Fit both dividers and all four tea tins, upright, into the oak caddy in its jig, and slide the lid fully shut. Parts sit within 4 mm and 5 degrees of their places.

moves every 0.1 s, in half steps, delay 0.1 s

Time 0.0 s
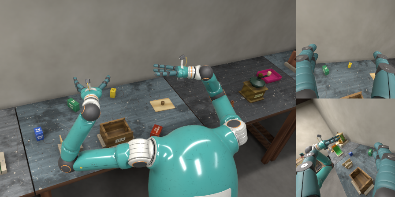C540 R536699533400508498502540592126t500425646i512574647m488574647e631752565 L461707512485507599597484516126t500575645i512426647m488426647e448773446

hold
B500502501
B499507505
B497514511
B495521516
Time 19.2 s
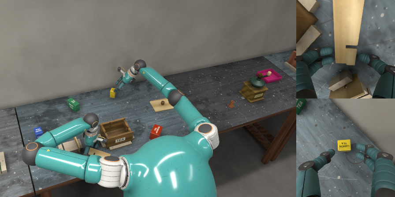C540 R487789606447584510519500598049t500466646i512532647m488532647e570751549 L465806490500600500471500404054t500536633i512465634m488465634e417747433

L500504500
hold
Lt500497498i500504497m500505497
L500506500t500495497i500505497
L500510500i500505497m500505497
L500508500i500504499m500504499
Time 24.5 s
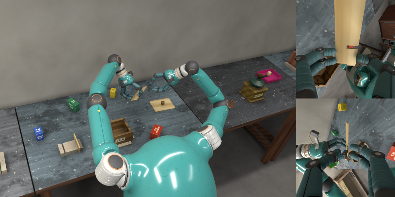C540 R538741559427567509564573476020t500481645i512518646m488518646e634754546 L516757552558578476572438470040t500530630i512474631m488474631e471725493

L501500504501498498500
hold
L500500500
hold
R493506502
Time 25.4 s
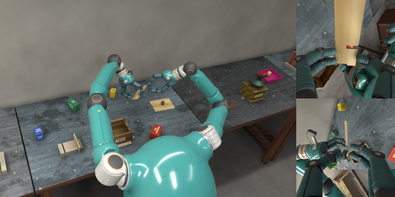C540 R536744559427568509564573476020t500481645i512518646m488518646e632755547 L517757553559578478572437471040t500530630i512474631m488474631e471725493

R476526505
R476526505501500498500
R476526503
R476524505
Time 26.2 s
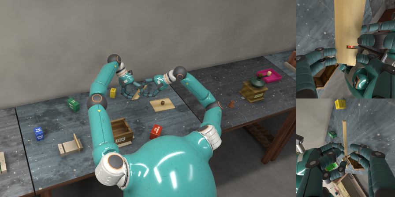C540 R526754561428569508566572477020t500481645i512518646m488518646e625761548 L517757553559578478572437471040t500530630i512474631m488474631e471725493

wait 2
Rt500503500i500496500m500496500
Rt500504500i500495500m500495500
Rt500504500
Rt500504500i500495500m500495500
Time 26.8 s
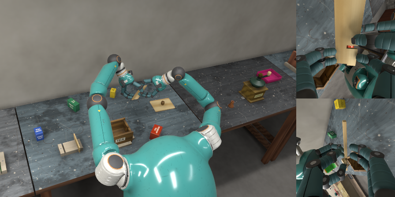C540 R525756561428569508566571477015t500483645i512516647m488516647e624761548 L517757553559578478572437471040t500530630i512474631m488474631e471725493

Rt500504500i500495500m500495500
Rt500504500i500495500m500495500
Rt500504500i500495500m500495500
Rt500504500i500495500m500495500
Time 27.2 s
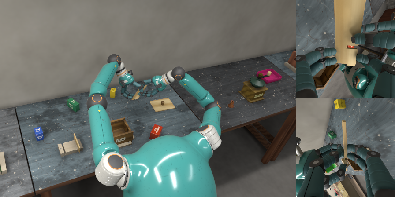C540 R525756561428569508566571477005t500488645i512510647m488510647e624761548 L517757553559578478572437471040t500530630i512474631m488474631e471725493

Rt500499500i500499500m500499500
Rt500509495i500492496m500492496
Rt500519490i500485492m500485492
Rt500526485i500480489m500480489
hold
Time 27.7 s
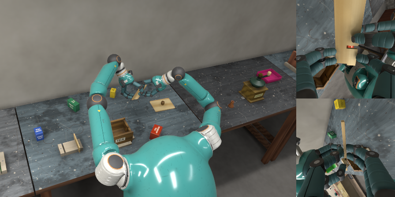C540 R525756561428569508566571477000t500490644i512507646m488507646e624762548 L517757553559578478572437471040t500530630i512474631m488474631e471725493

hold
Rm500480490
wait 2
Lt500498499i500502499m500502499
Lt500499500i500501500m500501500
Lt500502500i500498500m500498500
Lt500503500i500497500m500497500
Lt500505501i500495500m500495500
Lt500506505i500492505m500492505
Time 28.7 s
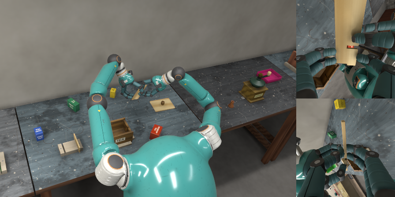C540 R525756561428569508566571477000t500491644i512507646m488507646e624761548 L517757553559578478572437471042t500532630i512473631m488472631e471725493

Lt500504504
hold
Lt500500501
hold
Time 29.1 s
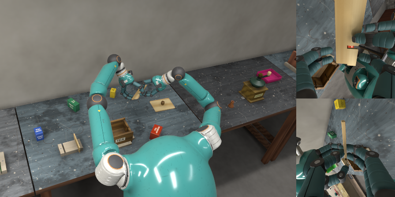C540 R525756561428569508566571477000t500491644i512507646m488507646e624761548 L517757553559578478572437471056t500537634i512464636m488464636e471725493

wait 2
L498494501
L489484503
L477478501499498502500
L463476497498496506500
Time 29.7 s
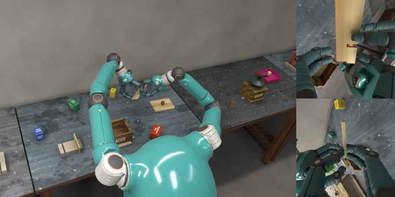C540 R525756561428569508566571477000t500491644i512507646m488507646e624761548 L515755553559578478572437471055t500537634i512464636m488464636e472724493

L450484485499494512500
L441502468499490516500
L433516453498488520500
L423520442499484525500e401480440
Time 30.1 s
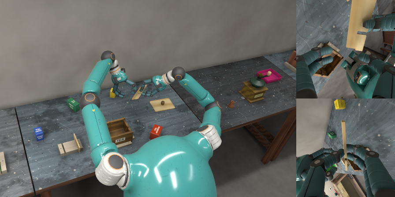C540 R525756562428569508566571477000t500491644i512507646m488507646e624761548 L504753549552583481580444476055t500537634i512464636m488464636e463721489

L418520438500482527500
L419520441501484525500
L430520448500486523500
L451514462499490516500
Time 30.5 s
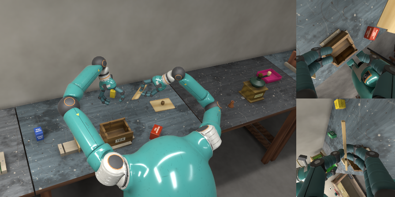C540 R525756561428569508566571477000t500491644i512507646m488507646e624762548 L487758536537592487591461487055t500537634i512464636m488464636e444717475

L469506476499494510500
L486502490
L496500499499500502500
hold
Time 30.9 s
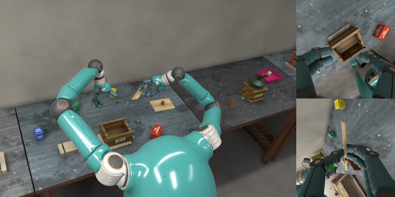C540 R525756561428569508566571477000t500491644i512507646m488507646e624761548 L481759532532594488594467491055t500537634i512464636m488464636e438716469

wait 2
Lt500506505i500494504m500494504
Lt500518511i500482510m500482510
Lt500527512i500469511m500469511
Lt500530507i500470507m500470507
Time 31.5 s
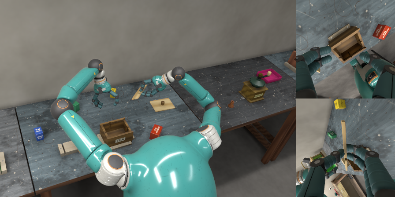C540 R525756561428569508566571477000t500491644i512507646m488507646e624761548 L481759532531594488594468491068t500543639i512458640m488458640e438716469

Lt500520502i500482503m500482503
Lt500512499i500490500m500490500
hold
Lm500498499
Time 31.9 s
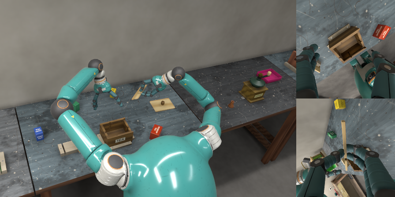C540 R525756561428569508566571477000t500491644i512507646m488507646e624761548 L481759532531594488594468490126t500573646i512428647m488428647e438716469

L501502498t500495500i500505500m500505500
L497502495500498500500t500489500i500512500m500512500
L493502494499496502500t500489499
L492504493t500491499i500510499m500510499
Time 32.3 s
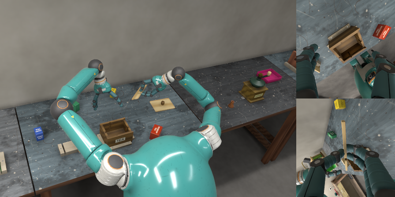C540 R525756561428569508566571477000t500491644i512507646m488507646e624761548 L481760532531594488594468491121t500569646i512431648m488431647e438716469

L492504491499498502500t500493499i500510499m500510499
L490504491498496501500t500494500i500510500m500510500
R500496500 L488504490497496503500t500494500i500511500m500511500
R500486500 L484508485496494505500t500494500i500512500m500512500
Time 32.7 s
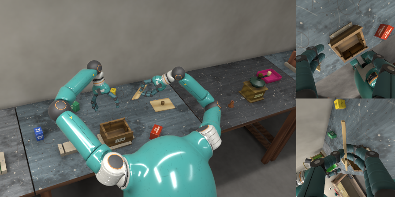C540 R525756561428569508566571477000t500491644i512507646m488507646e624761548 L479760530530595488595469494097t500559646i512445647m488445647e436716467

R497472495 L479510479496492505500t500493500i500511500m500511500
R489462482496508493500 L478510477496490505500t500492500i500512500m500512500
R475466464493516481500 L476510476496490505500t500492500i500512500m500512500
R459494440488526471500 L474512474496492507500t500492500i500512500m500512500e486492477
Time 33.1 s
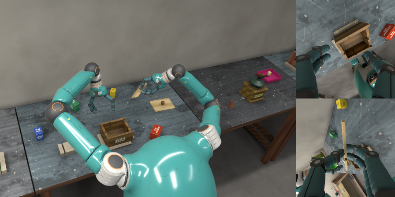C540 R524751560430571509567570475000t500491644i512507646m488507646e621757550 L475762526527595487596473500077t500551646i512457647m488457647e434716463

R449524425481532465500 L472514473496490507500t500491500i500512500m500512500
R445536417478536462500e391446516 L472514473496488507500t500491500i500512500m500512500
R445538419475536464500e398432507 L469516470494488507500t500489500i500512500m500512500
R445538419472536467500e407424498 L468514468495488509500t500488500i500512500m500512500
